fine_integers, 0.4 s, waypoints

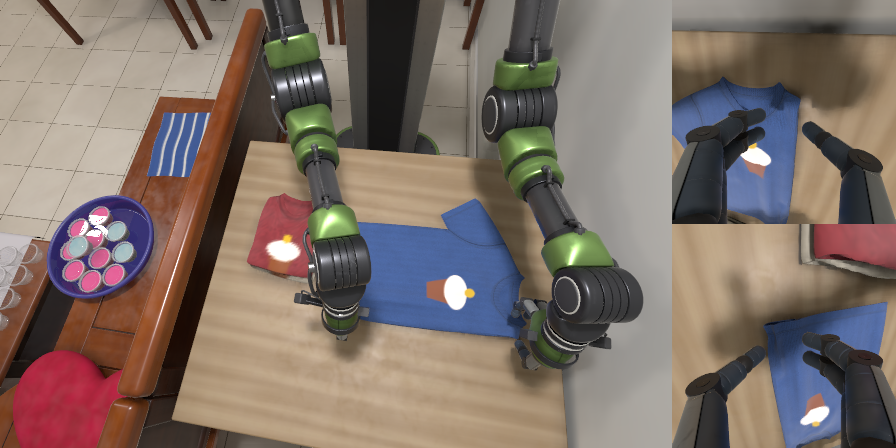R 649 18 834, -20 -1 -98, -98 -5 20, 40, tips 0 -29 145, 12 28 146, -12 28 146. L 632 354 835, -21 -1 -98, 98 2 -21, 40, tips 0 29 145, 12 -28 147, -12 -28 146. Camera 754 80 1559, -35 -15 -92, -20 98 -9
64875,1849,83438,21670,-20527,-2095,4013,0,-2924,14541,1152,2801,14626,-1151,2797,14642,63189,35420,83534,-20894,-21393,2292,3995,0,2900,14523,1152,-2797,14652,-1151,-2813,14643

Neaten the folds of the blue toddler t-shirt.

54079,1429,87450,22539,-21360,-460,4038,0,-2941,14542,1152,2811,14619,-1152,2807,14636,52394,34725,87511,-21610,-22353,569,3967,0,2920,14525,1151,-2808,14646,-1152,-2824,14636
